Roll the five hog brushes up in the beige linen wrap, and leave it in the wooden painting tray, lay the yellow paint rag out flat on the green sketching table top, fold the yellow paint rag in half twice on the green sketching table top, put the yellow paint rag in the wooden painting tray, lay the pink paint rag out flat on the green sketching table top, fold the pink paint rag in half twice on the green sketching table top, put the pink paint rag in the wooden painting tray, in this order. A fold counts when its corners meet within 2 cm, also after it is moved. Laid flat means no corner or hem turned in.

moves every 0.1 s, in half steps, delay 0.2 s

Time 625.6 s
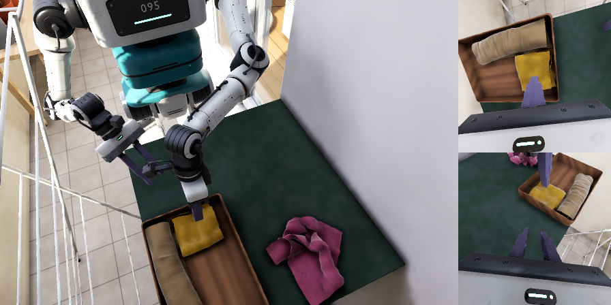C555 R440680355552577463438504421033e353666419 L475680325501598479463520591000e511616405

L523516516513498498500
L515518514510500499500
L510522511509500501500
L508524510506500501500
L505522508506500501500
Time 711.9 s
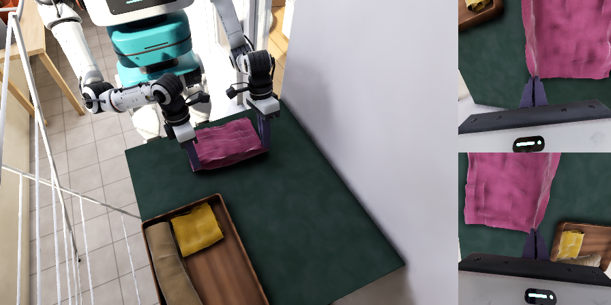C555 R469679367516596478537474411002e397647408 L524679385513594468464534587003e508657467

R487482534491500492500 L487482534485500494500
R487488537490498494500 L486486536487500495500
R486494538488498493500 L485492537487500495500
R485498540488498493500 L484498539489500496500
R485500540489500491500 L483502541489500496500
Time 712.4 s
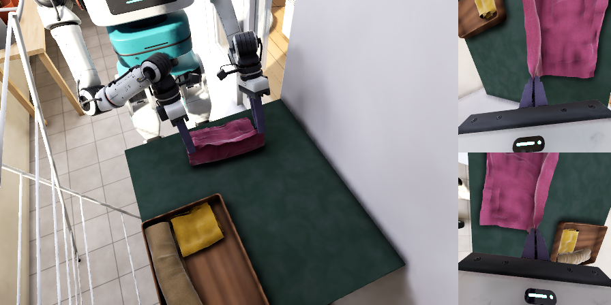C555 R466674376522592469535463414002e391653412 L521674394518588456466547581003e506664479

R485502540489500491500 L485502540489500496500e483518560
R485508540490498494500 L486508538e483514553
R486512536491498495500 L486512536498500499500
R487520534493498496500 L487520534
R488526532495498497500 L486526531
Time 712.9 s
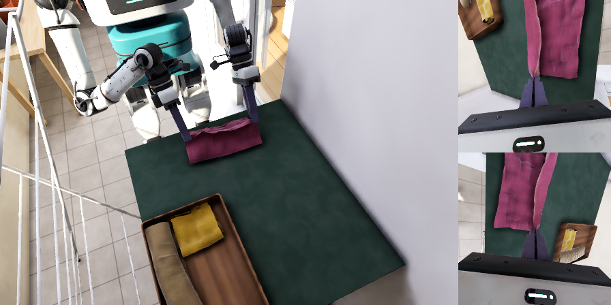C555 R462674388530586459533450420002e382660419 L516674406522582447468557576003e503669495

R489526531495500497500 L487528530500500500500
R491526527495500497500 L490526529
R490526524495500497500 L491526527
R490524524 L490526524
R490524524 L489524522
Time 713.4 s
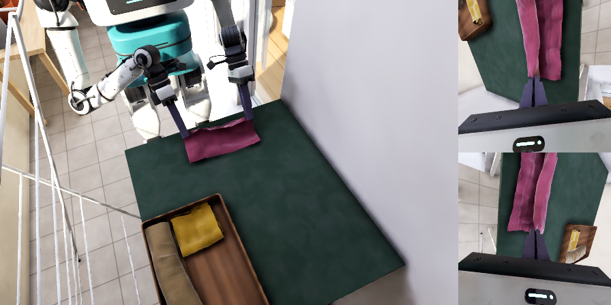C555 R459681396533582454532445423002e373664425 L513681414522582447469557576003e500670509

R492524521 L492524521
R493522519 L493522519
R495516516 L494516515
R497510510 L495508509
hold
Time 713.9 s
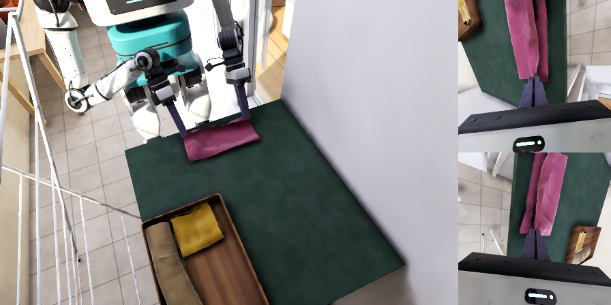C555 R456687402534582454531444424002e367666430 L510687420522582447469557576003e498669520

hold
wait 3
R501504503 L501506503
R500510504500500500510 L501510503498500499505
R500508504500500500506 L499506502
R499504502500500500510 L499502502500500500509
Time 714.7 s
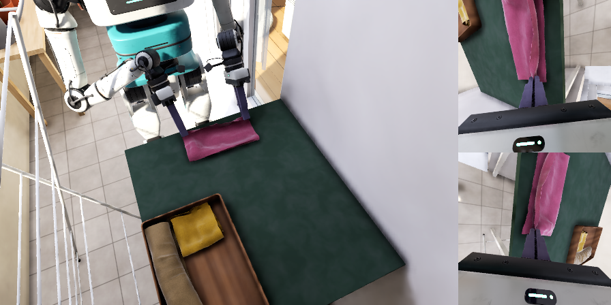C555 R456688403534582454532444423002e367667431 L510688421522582447469557576003e497669522

L500500500502500501500e493502496
R499500502500500500506 L500500500502500501506e493502496
R499500502 L499500502e498502496
hold
R498500503502500501500 L498500503502500501500
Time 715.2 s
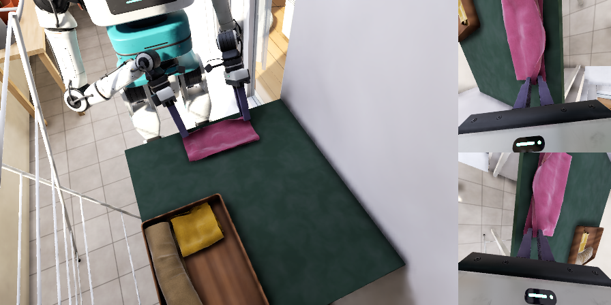C555 R456689404534582454532444423018e366667431 L510689421522582447468557576018e496669523

R499498506504500500500 L497500505503500502500
R497498510506500501500 L498498508506500501500
R496500511505500503500 L498498508506500501503
R496498511505500503500 L496498507505500503500
R497498510505500503504 L498498508505500503504
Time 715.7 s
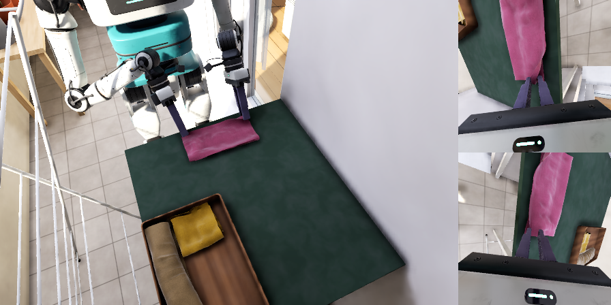C555 R455689405533583456532446422018e366667432 L509689422521584450468554577018e496669522

R498496508 L498494508506500501500
R497492510503500502506 L499490506506500501506
R498488508504500500500 L498488503505500503500
R500486504503500499508 L499484502505500503500
R499482497 L499482497
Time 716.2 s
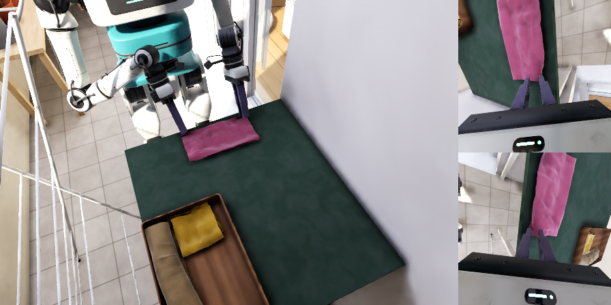C555 R454688408531586459533450420018e368667432 L509688424519587454467550580024e497670518

R501478491499498497500 L502480492502500501504
R502476485498498496500 L503478488
R501474482496498495504 L503476483
R501474482496498495500 L502478480
R500478484 L503482483
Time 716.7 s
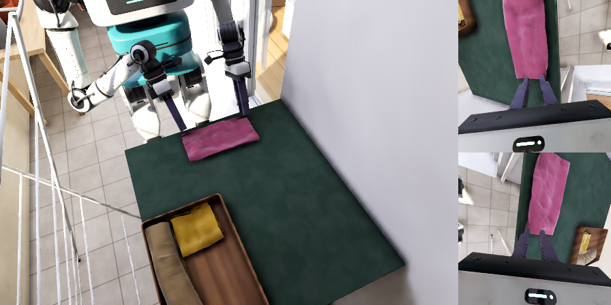C555 R455683407533585460533450420026e370667430 L509682423518588456466547581028e499670511

R501488491498500499500
R501496498498500499500 L501498498500500500503
R500500500
hold
hold
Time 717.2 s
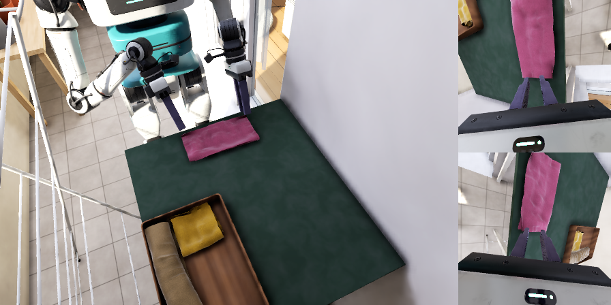C555 R455678403536584459532447421030e370666428 L509679420518588456466547581028e500670504

hold
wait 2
R501500498 L501500498
R502500497 L502500497 B498500500
R504500493 L502500492 B497500500
R503500490 L503498490 B495500500
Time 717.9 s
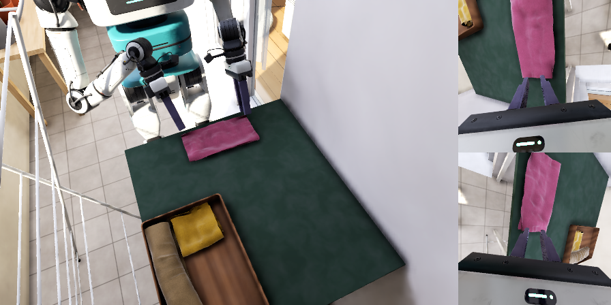C555 R455678403536584458532447422030e370666428 L509679420518588457466547582031e500670504

R504500489 L504500489 B493500500
R506500485 L506500485 B492500500
R507498484 L506500482 B491500500
R508500479 L508500479 B489500500
R509500477 L509500477 B488500500
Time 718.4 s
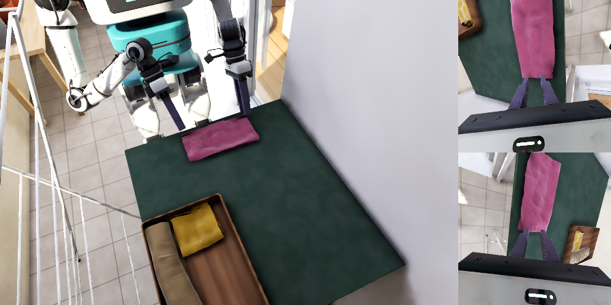C555 R455679403536584458532447421030e369665429 L509679420518588457466547582031e500670504

R509500477 L509498477e499498478 B487500500
R511500474 L511500474e497498477 B486500500
R512500472 L512500472 B485500500
R512500472 L512498472 B485500500
R512500472 L512500472 B485500500
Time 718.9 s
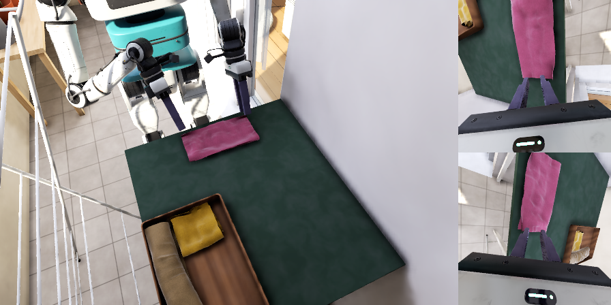C555 R455679403536584459532447421030e368664433 L509679420518588457466547582031e498669505

R511498469 L513500470 B484500500
R513498470 L513500470 B484500500
R513500470 L511498469 B484500500
R511500469 L511500469 B484500500
R512500472 L512500472 B484500500
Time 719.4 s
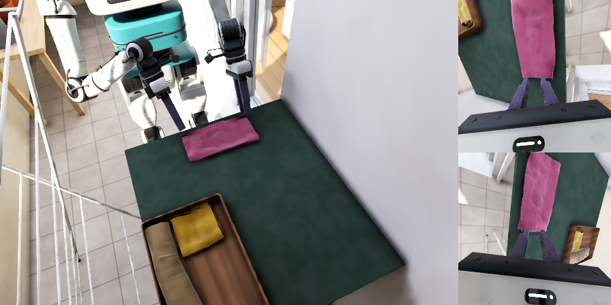C555 R455678403536584459532447421030e367662437 L510679420518588457466547582031e497668506

R512498472 L512500472 B485500501
R511500474 L511500474 B486500501
R510502476 L511500474 B486500500
R509500477 L509500477 B487500499
R508498479 L508498479 B489500500
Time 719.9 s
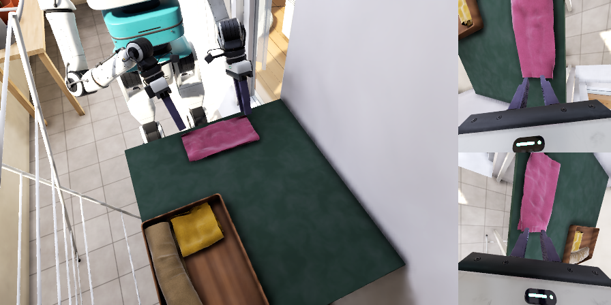C555 R455678403536584459533447422030e367660442 L510679420518588457466547581031e495666508

R507500481 L507500481 B490500500
R507500484 L507500484 B491500500
R505500487 L504500489 B493500500
R504500489 L503500490 B495500500
R504500493 L503502490 B496500500
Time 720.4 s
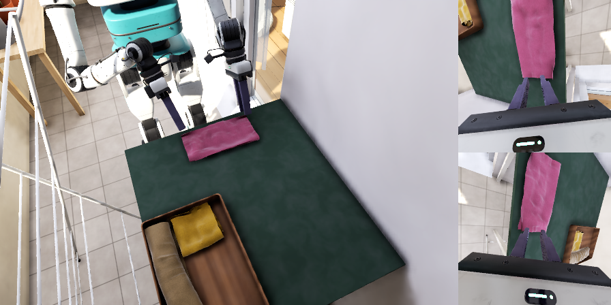C555 R455679403536584459532447422030e366658446 L510679420518588457466547582031e494664509

R502500497
B499500500
hold
hold
R500500500500500500495 L501500498502500501492
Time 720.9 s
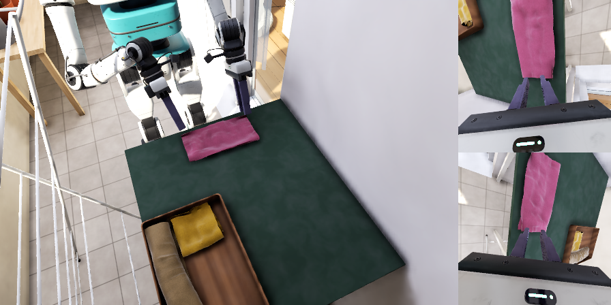C555 R455678403536584458532447422030e366657447 L509679420518588457466547581031e494663510

R501504498504502505500 L504506489508500502500
R501508494508502510490 L510512480513500505484
R502510492510502511500 L512516472515500506500
R502510492510502511495 L514516469515500506494
R505510491511502509500 L516516465515500506500
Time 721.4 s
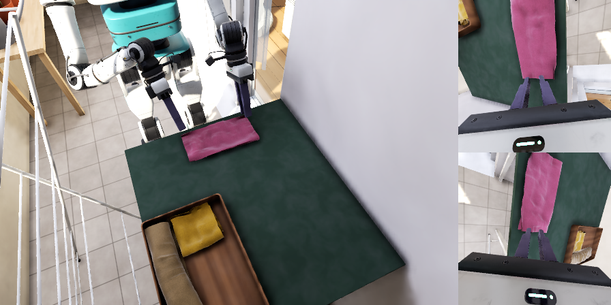C555 R455679403533586461533451420020e369656445 L510680417516591461465542584015e494661505

R503512490511502509495 L516518465515500506492
R503512490510502511500 L513520470515500506500
R502512492510502511497 L511520474513500505500
R504512493510502511500 L511520478510500503500
R503512495510504511495 L508522482506500501500
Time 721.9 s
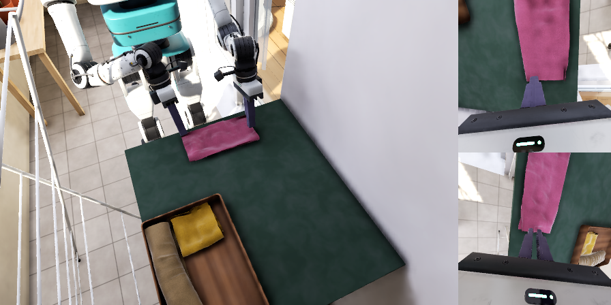C555 R456682400523592469536462415010e376652442 L514685409510596476463526589000e497652492

R502512497510504511500 L507522484503500502500
R500512500510502511500 L505518487503500502500
R498516503511500509500 L504512489
R498516503509500508500 L503508490
R497518505509502508500 L502506492
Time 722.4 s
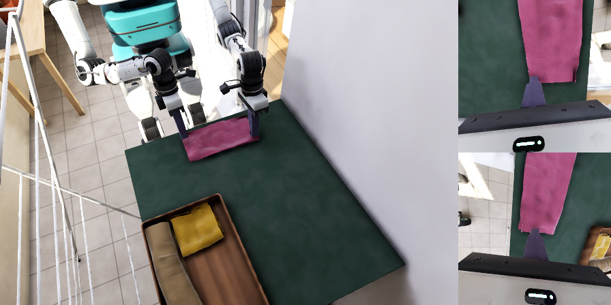C555 R457686399513597478537475411000e383647440 L517691404507598483462519591000e497646486

R498518508510502506500 L502504492
R498516508510500506500 L502504492
R498512508509500508500 L501502494
R498506508 L501502494
R498504508502500501500 L503502495
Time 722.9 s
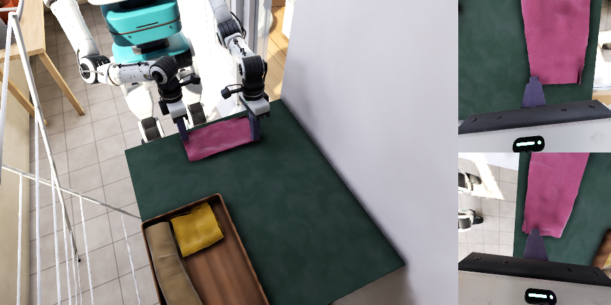C555 R456691401506599488538487408000e387645440 L518693401507598483462519591000e497644484

R495502509 L502502497
R496502511 L501500498
R496502511 L500490500
R496502511 L500480500
R497502510 L499474502
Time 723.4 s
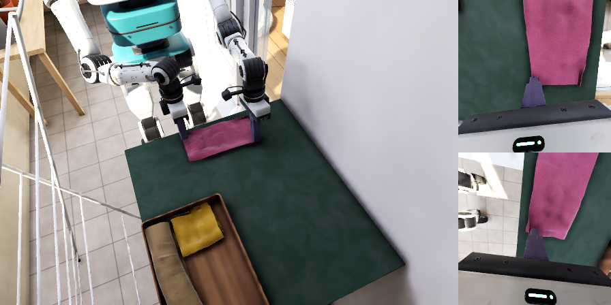C555 R455692403504599491538490408000e387645441 L518693400507598483462519591000e497643483

R497502510 L499476506
R497504510 L494484518
R497506510 L488494532
R498506508 L483498548
R497504505 L482500557
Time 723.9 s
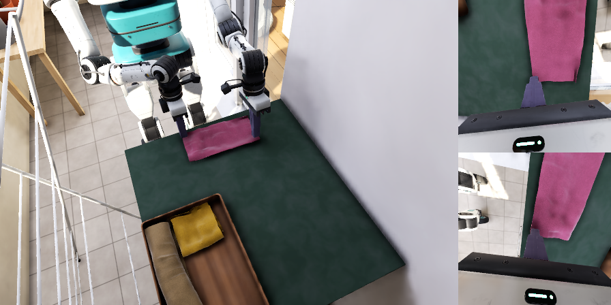C555 R454693406504599491538490408000e386647442 L517687402507598482462519591000e497644484

R498506503 L482500557
R499506502 L485502549e491532534
L489508535
L491516523
L494520518
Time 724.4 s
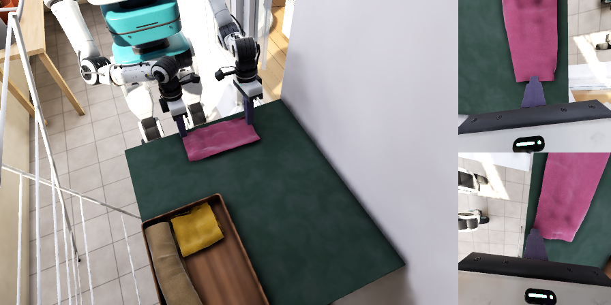C555 R453694408504599490538490408000e385648443 L513687416507598482462520590000e497654495

L495520516
L495512513
L494508515
L495504516
R500498500 L496504514
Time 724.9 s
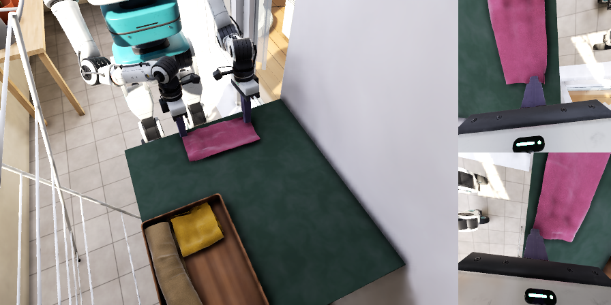C555 R453694408504599491538490408000e385649443 L511691421507598482462519591000e495658500

R498486499498502496500 L496504511
R497474498497504493500 L497504510
R492464498495504492500 L497506510
R491458499495504492500 L497508510
R485462502494508490500 L497506505
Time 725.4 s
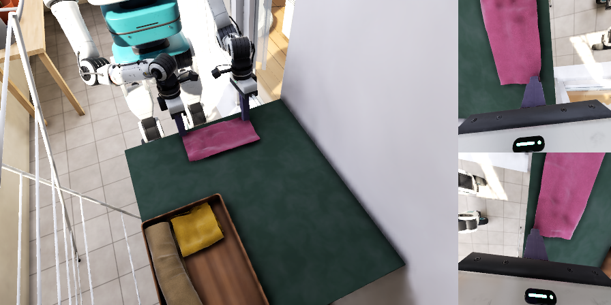C555 R453692407506599489537488408000e384649442 L510692424507598482462519591000e495660503

R478470506492514486500 L498504503
R475476511490516485500
R477480512492516486500
R487490506495510492500
hold
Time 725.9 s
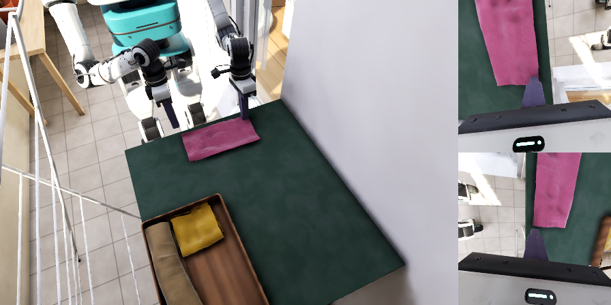C555 R448682409516597481525477406000e376653444 L509694426507598482462519591000e495661505

hold
R500500500
hold
hold
L500492496497500498500
L499482490494500499500
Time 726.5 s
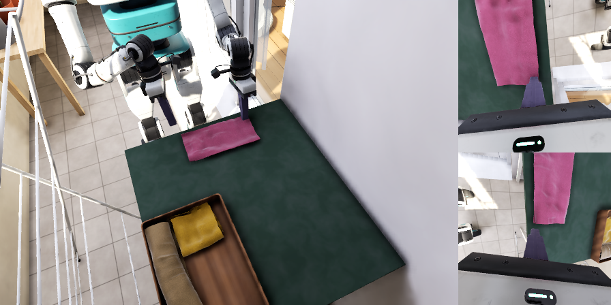C555 R446680409518596478520474405000e374655445 L509694426507598482462519591000e495661505

L498470487492500498500
L498462485493500496500
L499464483493500496500
L498470485492500498500
L500482493
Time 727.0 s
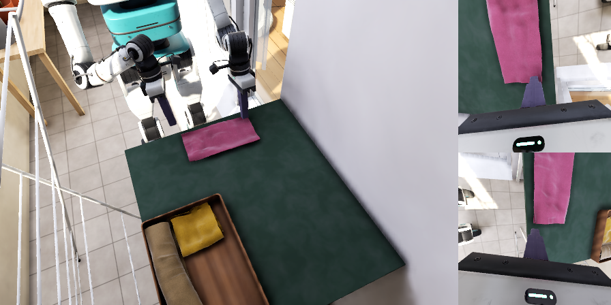C555 R446680409518596478520474405000e374655445 L509689424509597478462524590000e495660503

hold
hold
hold
R486498503502512489500 L490498494501512498510
R471498506502526480500 L479494488502524497500
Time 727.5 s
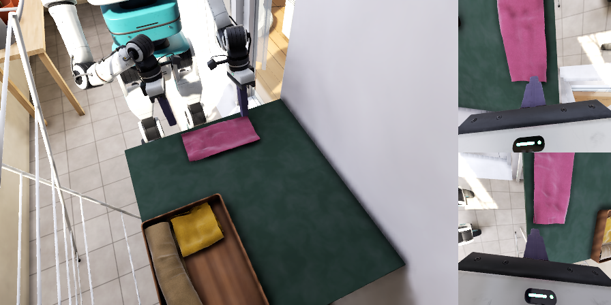C555 R446680409518596478520474405000e374655445 L509684422510596474463528589000e495659502

R459496506501530475500 L474490485503530495500
R456496507501530475500 L472492484503530495515
R453496509502530478500 L471492483503528495500e495490481
R451496508502530478500 L467490481502528497505
R455496506503530476500 L466490480504530498500
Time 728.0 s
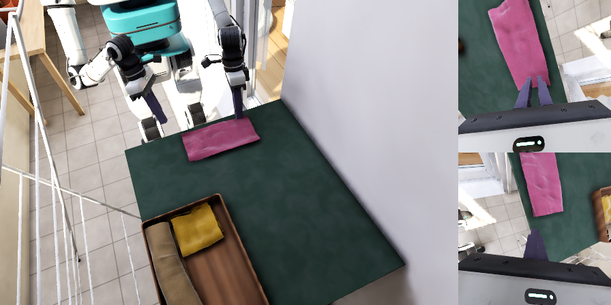C555 R437679411531591473492474404000e364662453 L503682418508596474485527595015e496657499

R461498507504528477500 L467492481503530495505
R468500507504522481500e471516553 L467494481503528495500
R470500508506518485500 L467496481502528497500
R473502507506518485500 L466498480504532498500
R474502505506516485500 L466502480505534496505
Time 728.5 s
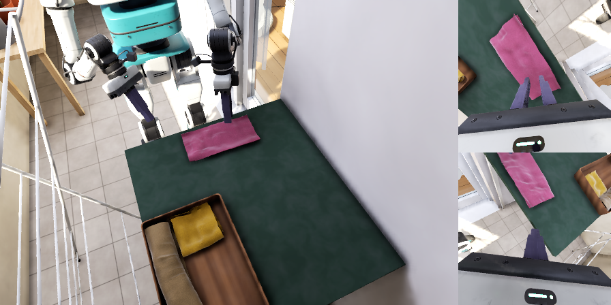C555 R426679413542585467464482408000e351669468 L494680413505597476513523596025e495653494

R474504505506516485500 L464502479506534494500
R475504506508516486500 L464504479506534494500
R478504506508516486500 L462504478505534496500
R481504505506516485500 L462504478505536496505
R484502504506518485500 L462506478506536494500
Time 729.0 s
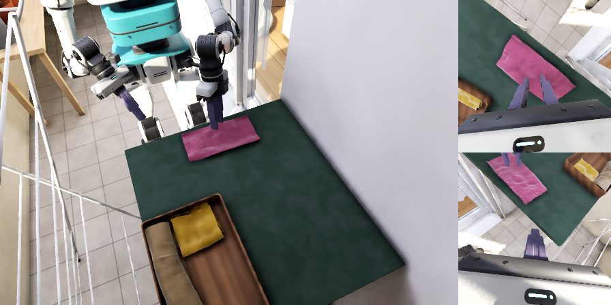C555 R419679415548581466448495415000e345671479 L484680407503598480544517588030e494648487

R487502502505516487500 L463506476506534494500
R493502500504510493500 L464508479505534496500
L463510480505534496504
R500498500500500500500 L465510481506534494500
L465508481506536494503
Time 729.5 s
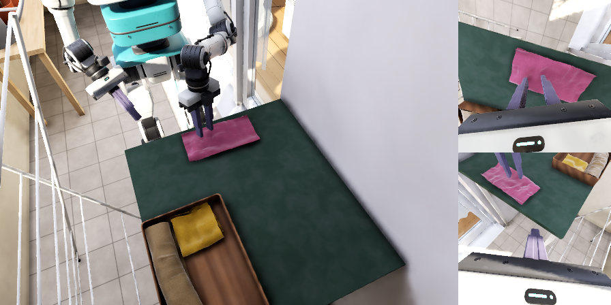C555 R416680416552577463438505422000e343671489 L474682401502599485572510569039e491642480

L467510485505536496500
L468512488505532496500
L468514488507524497500
L466518491510518499500
L472520493511514497500
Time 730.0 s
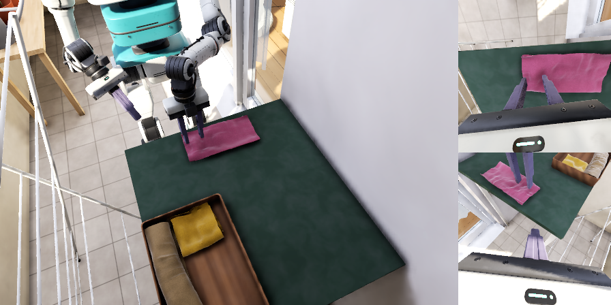C555 R416680416552577463438505422000e343671489 L464685396502599490590502543042e485636473

L480520495508512498500
L489520498505508499500
L497522501
L500520500502500501500
L500520500
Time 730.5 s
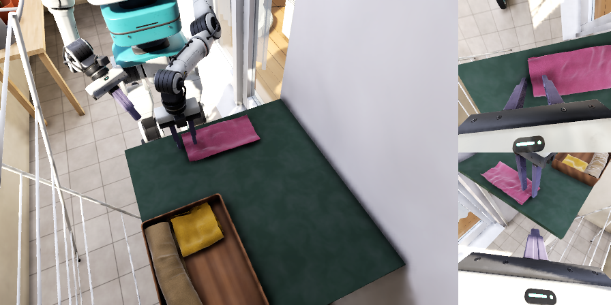C555 R416680416552577463438504422000e343671489 L459691395504600498594497533042e477630468

L500514500
L500512500
hold
L500504500502500501500
hold
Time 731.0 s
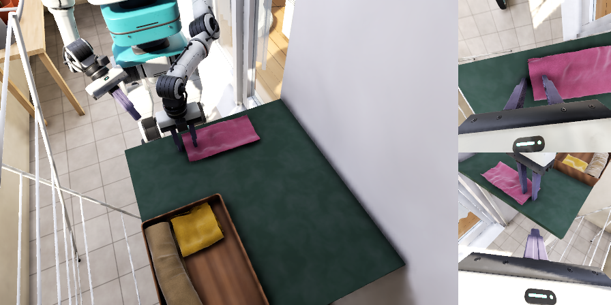C555 R416680416552577463438504422000e343671489 L459695395503600499594497533042e476630469

L502504501499500502496
hold
hold
hold
L503504499500500500495
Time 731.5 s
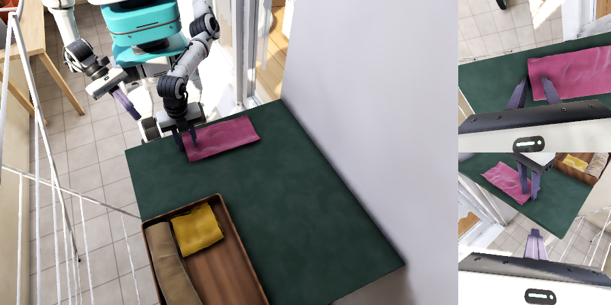C555 R416680416552577463438505422000e343671489 L459695395502600499594498533038e476630469

L504504500
L504504500500498500496
L508504502
L508504502500500500495
L510504503
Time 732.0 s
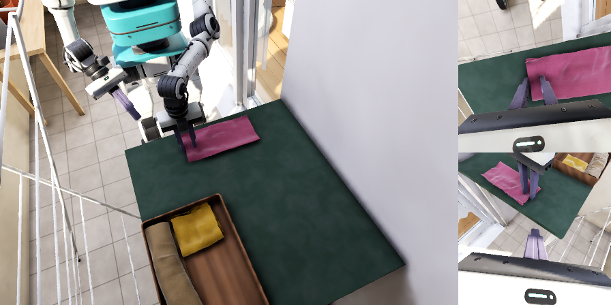C555 R416680416552577463438505422000e343671489 L459695395503600499594498534029e476630469

L508504502500500500496
L507504504
L507504504500500500495
L507504504
L505504503
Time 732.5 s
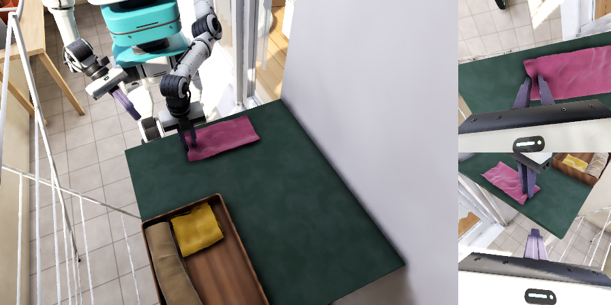C555 R416680416552577463438505422000e343671489 L461695396503600499594498533016e478631469

L505504503
L503504502502498501496
L503504502
hold
L503504502500500500494
